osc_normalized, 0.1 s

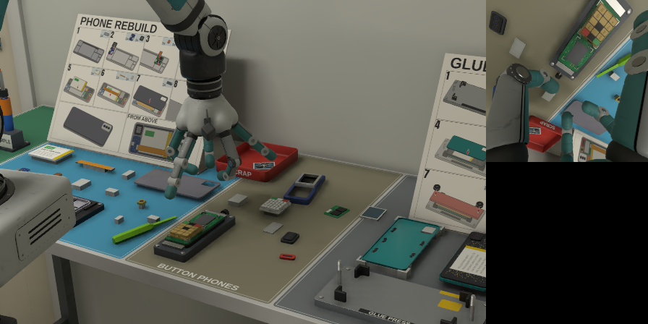R 486 -173 84, 1 0 -100, 48 87 0, 46, tips 0 -31 132, 113 -36 129, 19 25 133, -18 25 133, -111 -36 131. Base. Camera -682 -700 644, 86 34 -39, 35 -93 -4

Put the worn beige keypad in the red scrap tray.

[-0.150, 0.011, -0.004, 0.003, 0.000, 0.113, 0.42, 0.000, 0.000, 0.000, 0.000, 0.000, 0.000, 0.000, 0.000, 0.000, 0.000, 0.000, 0.000, 0.000, 0.000, 0.000, 0.000, 0.000, 0.000]
